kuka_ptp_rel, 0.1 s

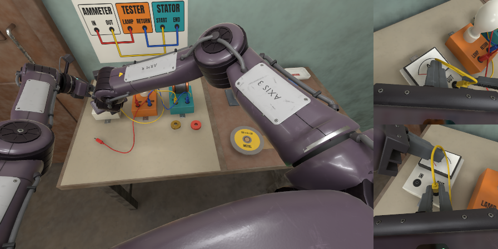R joints 94 -2 -118 65 -40 -23 143, 681 91 80, 68 17 -71, 25 -97 0, 11. L joints 73 -8 56 18 31 -74 76, 755 103 89, 24 -69 -68, -85 -49 19, 0. Torso joints 759. Base. Head -21 54. Camera 127 -25 598, 54 -21 -81, -36 -93 0

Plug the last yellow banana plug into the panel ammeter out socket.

R: PTP_REL {A1 -0.24, A2 0.10, A3 -0.11, A4 0.06, A5 0.25, A6 -0.19, A7 -0.10}
R: GRIP(0.0)
L: PTP_REL {A1 0.02, A2 0.04, A3 0.00, A4 -0.08, A5 -0.07, A6 0.03, A7 0.07}
